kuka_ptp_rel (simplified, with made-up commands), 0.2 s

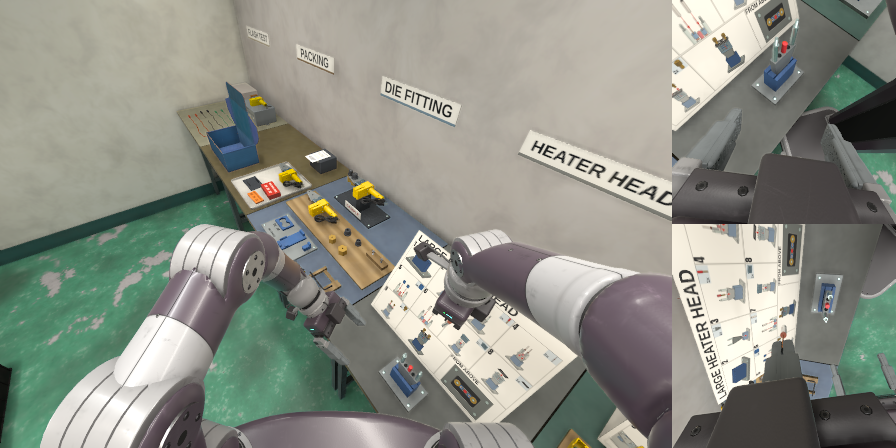R joints -1 -19 10 135 -12 44 141, 297 -220 316, 18 -15 -97, -72 65 -23, 0. L joints -14 7 60 87 58 54 -148, 316 -32 151, -29 -63 -72, -91 42 0, 94. Torso joints 730. Base. Camera 23 1 811, 73 1 -69, 1 -100 0

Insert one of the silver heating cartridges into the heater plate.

R: PTP_REL {A1 -5.55, A2 3.25, A3 2.99, A4 0.91, A5 1.20, A6 -0.66, A7 10.66}
R: GRIP(0.2)
